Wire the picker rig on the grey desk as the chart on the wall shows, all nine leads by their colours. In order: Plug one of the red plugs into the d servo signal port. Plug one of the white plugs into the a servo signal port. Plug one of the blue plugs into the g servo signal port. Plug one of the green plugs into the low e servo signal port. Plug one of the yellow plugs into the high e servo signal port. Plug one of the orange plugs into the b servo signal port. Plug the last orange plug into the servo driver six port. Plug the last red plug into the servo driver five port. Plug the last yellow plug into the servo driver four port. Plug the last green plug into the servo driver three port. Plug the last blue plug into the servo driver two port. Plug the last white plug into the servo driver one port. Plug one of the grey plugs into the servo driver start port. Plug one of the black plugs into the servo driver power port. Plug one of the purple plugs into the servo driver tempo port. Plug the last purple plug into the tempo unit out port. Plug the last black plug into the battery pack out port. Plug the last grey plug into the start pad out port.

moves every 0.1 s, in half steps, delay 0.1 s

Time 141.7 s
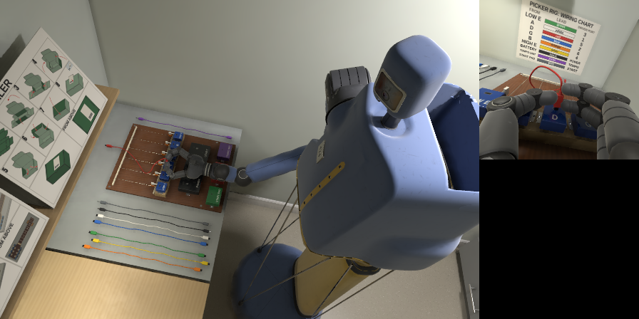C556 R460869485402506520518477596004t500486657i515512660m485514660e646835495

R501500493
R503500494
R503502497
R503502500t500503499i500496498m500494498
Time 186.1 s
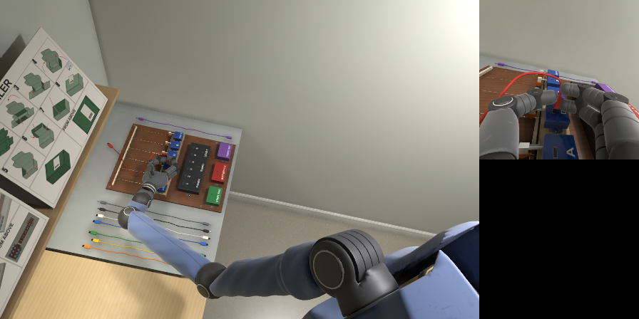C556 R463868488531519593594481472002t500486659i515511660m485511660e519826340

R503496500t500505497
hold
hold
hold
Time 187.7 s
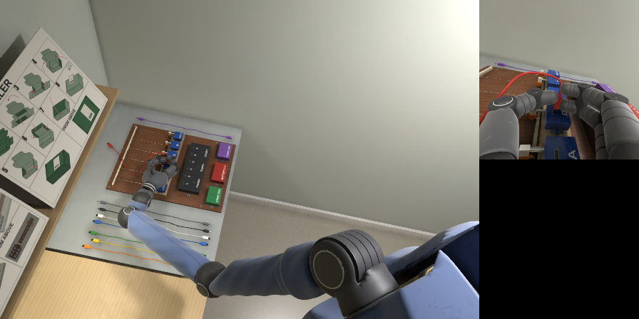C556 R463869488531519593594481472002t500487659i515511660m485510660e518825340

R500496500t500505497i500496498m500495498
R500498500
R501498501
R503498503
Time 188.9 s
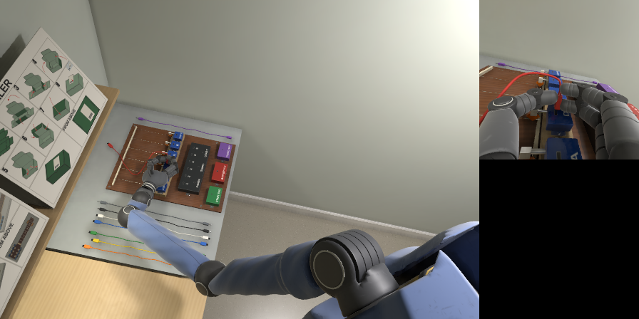C556 R463869489531519593594481472001t500487659i515510660m485511660e518825341

hold
R503498497
hold
hold
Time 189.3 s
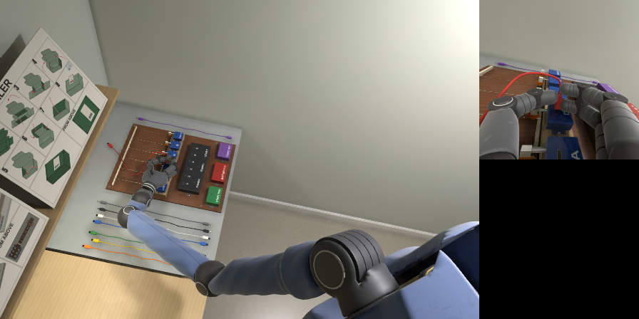C556 R463869489531519593594481472001t500487659i515510660m485511660e518825341

R503498497t500511493i500492495m500490494
R503500494500500503500t500514491i500489494m500487493
R503500494499500507500t500515491
R504500493498500509500m500487493
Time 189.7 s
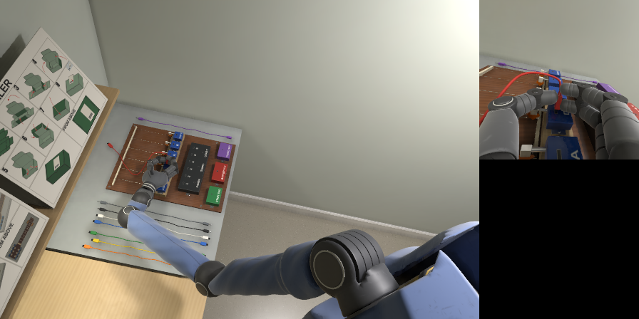C556 R463869489531519593594482472001t500487659i515510659m485511660e518825340

R502502491496500507500i500488494
R502502491495500506500t500515490m500487493
R502504491493502507500
R502506489493502507500
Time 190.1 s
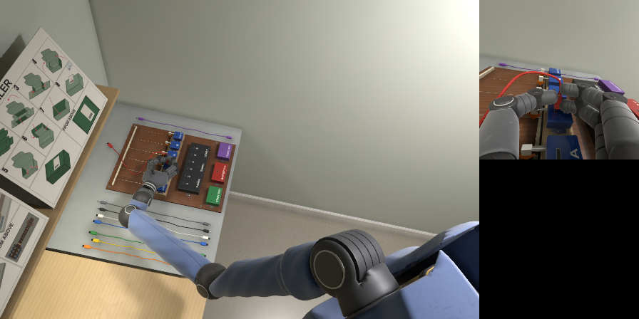C556 R463869488530523592595486473000t500487659i515510660m485510661e518825339

R502506489489500506500
R502510489483500506500
R500514489483500504500
R500516489t500516489i500487493m500486492
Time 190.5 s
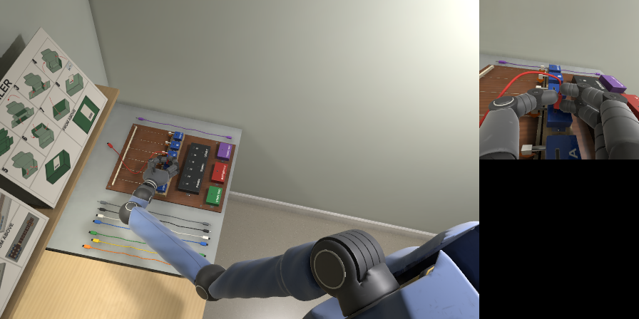C556 R463870489530532590595488473000t500487660i515510660m485510661e517825338

R499516486
hold
R501498499500500500500
hold
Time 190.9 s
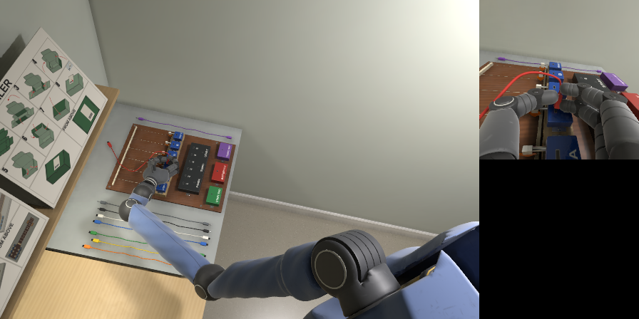C556 R463870489529534589596488473000t500487660i515510661m485510661e517825338

hold
hold
hold
hold
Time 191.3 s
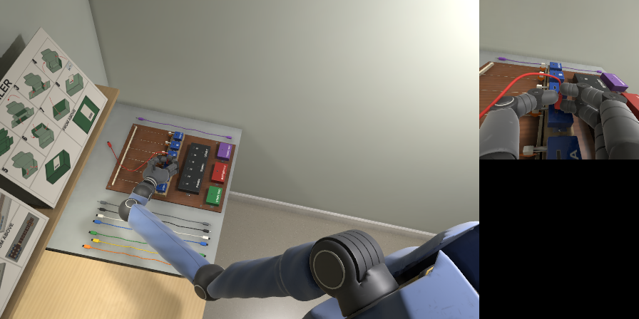C556 R463870489529534589596488473000t500487660i515510660m485510661e517825338

R500498494506500497500
R500498492508500494500t500514491i500489494m500487493
R500500492511500494500t500513492i500490495m500488494
R498500490512500492500t500511493i500491495m500489494
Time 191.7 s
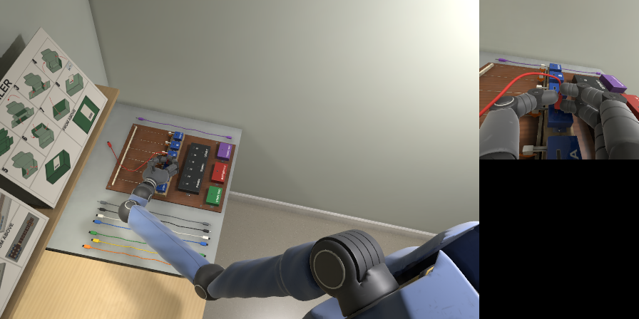C556 R463870489530529591595486473000t500487660i515510661m485510661e517825339

R500500489511498491500i500492495m500490494
R500500489510498493500t500510494i500492496m500490495
R500502489511500494500
R500502489511500494500i500493496m500491495
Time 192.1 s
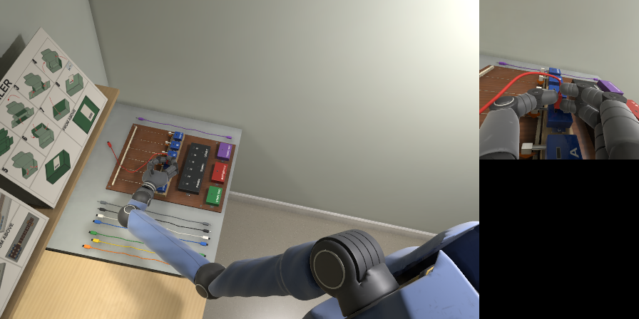C556 R463869488531521593595483472001t500487660i515510661m485510662e518825339

R498504490507500495500
R500506492t500509494
hold
hold
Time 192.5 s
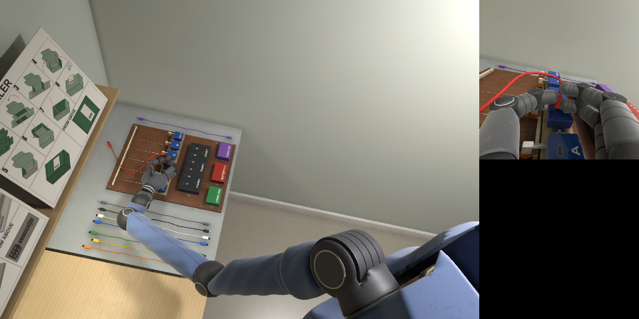C556 R462869488532515594594482471001t500487660i515510661m485511662e517824341

R503504494
hold
R503502497
R501502499
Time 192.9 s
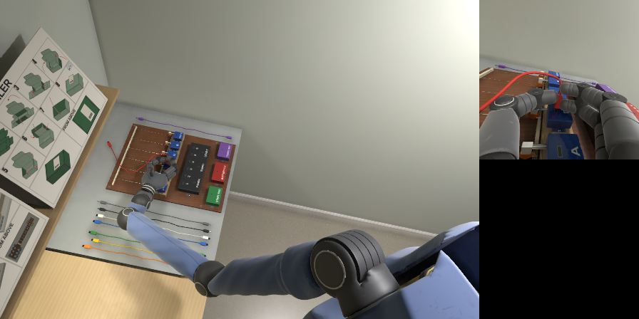C556 R462869488532515594594482471001t500487660i515510661m485511662e517824341

R503502500
hold
hold
R503502497
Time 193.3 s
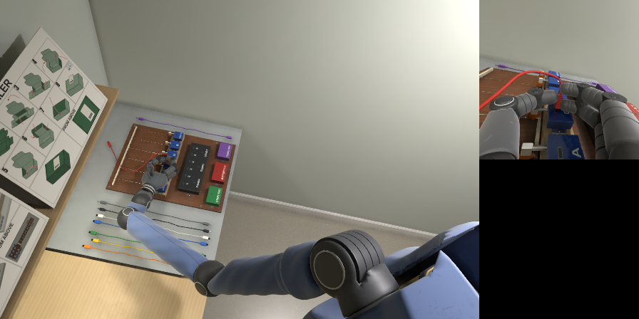C556 R462869488531515594594482471001t500487660i515510661m485511662e517824341

R503504497
hold
R501506496
hold
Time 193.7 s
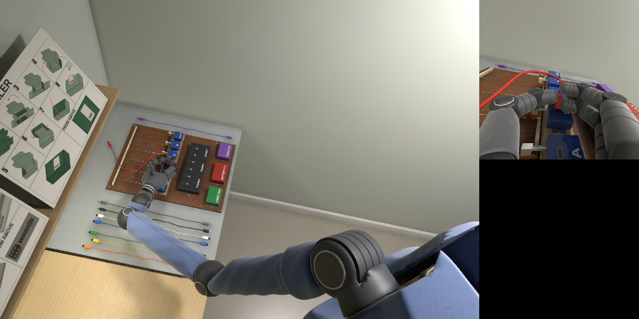C556 R462869488531515594594482471001t500487660i515510661m485511661e517824341

R503506494
hold
R503506494
hold
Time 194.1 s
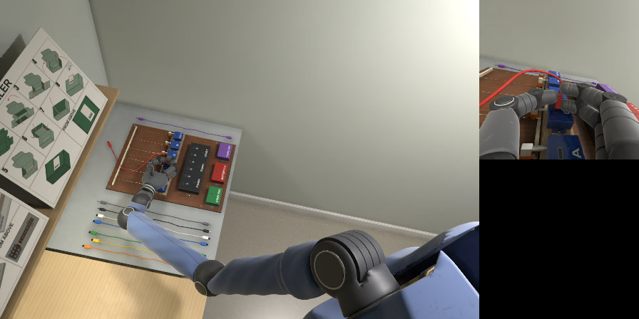C556 R462870489532515594594482471001t500487660i515510661m485511661e517824341

hold
R503502494t500508495i500493496m500491496
R501498496
R503494497
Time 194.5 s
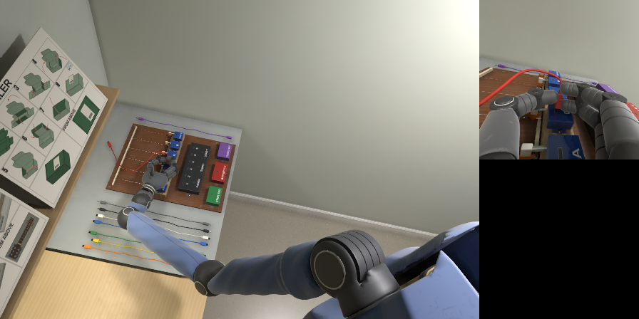C556 R462870489532515594594482471001t500487660i515510661m485511661e517824341

R503490500
R504486504
R506486511500500500500i500494497m500492496
R506490520
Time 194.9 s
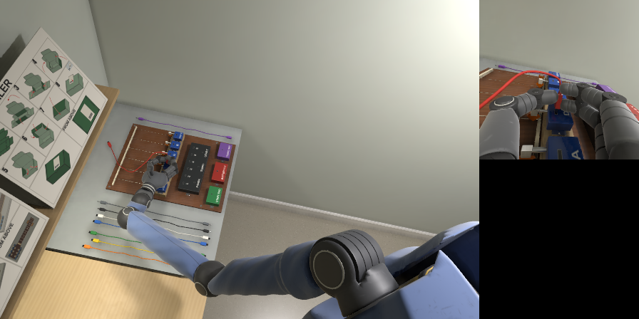C556 R462868489531515594594481472000t500487660i515509661m485510662e517824341

R507494525t500506496i500496498m500494497
R507500522
R506504517
R505506510
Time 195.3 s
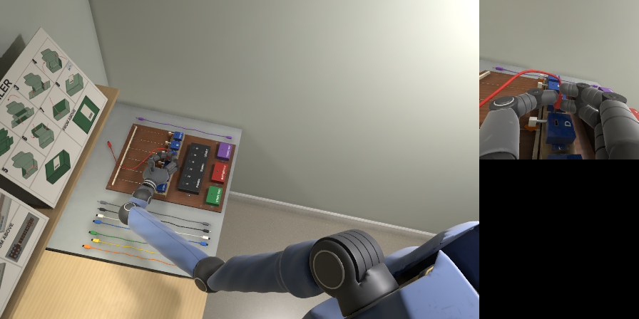C556 R463868494532515594594481471001t500487660i515509661m485510662e516823345

R503506503
R504504498
R503502497
hold
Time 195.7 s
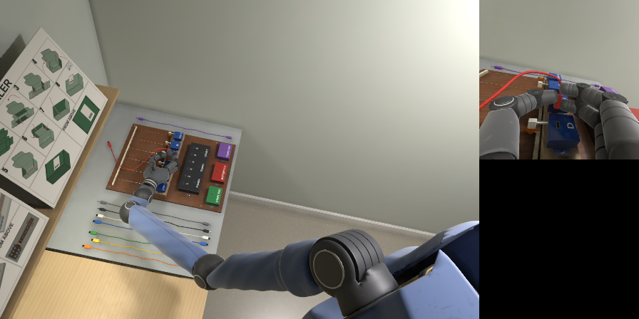C556 R464870495532515594594481471001t500487660i515510661m485510662e516823346

R501498499
hold
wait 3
R504496498
R506496500
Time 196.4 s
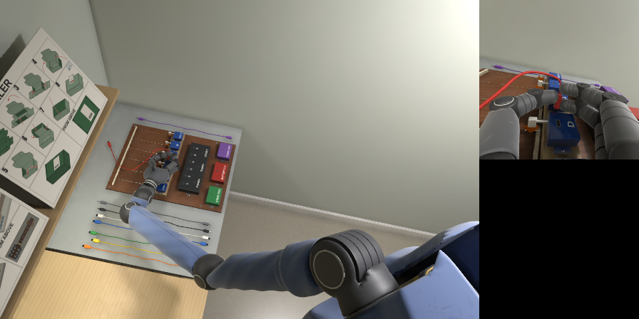C556 R463870495532516594594481471001t500487660i515510661m485510662e516823346

hold
hold
hold
R503496494
R501496493
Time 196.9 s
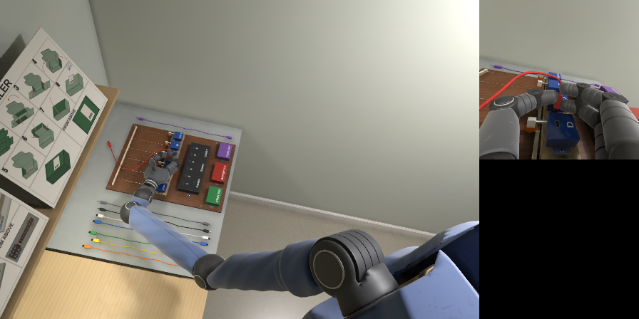C556 R464870495532516594594481471001t500487660i515510661m485510661e516823346

R501496493
R501496493
R502496491
R502496491t500507495i500495497m500493496
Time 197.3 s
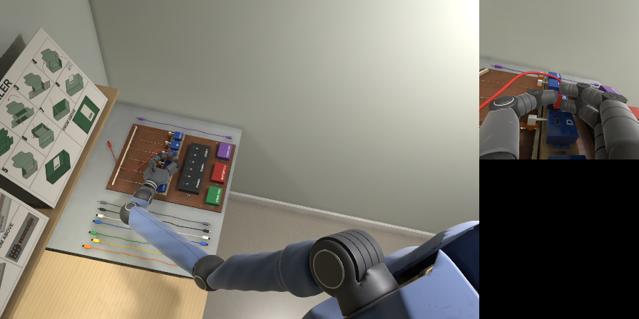C556 R464870494532515594594481471001t500486660i515510661m485510662e516823345

R501496490t500508495
Ri500494497m500492496
R501496493
hold
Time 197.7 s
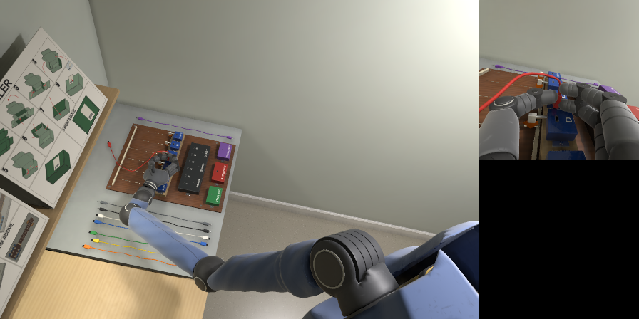C556 R463870493532515594594481471001t500486660i515509660m485510662e517823344

Ri500495498
hold
hold
R503496500
R503496503
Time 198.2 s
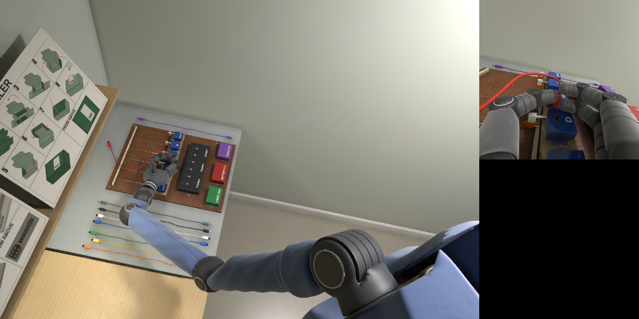C556 R463870493532515594594481471001t500486661i515509660m485510662e516823344

R503490503
R503484503i500496498m500494496
R504482493503500500500t500507496
R502484483506500500500
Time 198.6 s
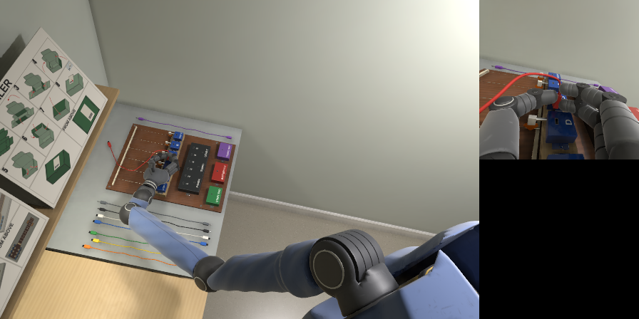C556 R463869493531515594594481471001t500486660i515509660m485510662e517824344

R502488474507500498500
R502492472507500498500
R503500476t500508495
R504500481503500500500
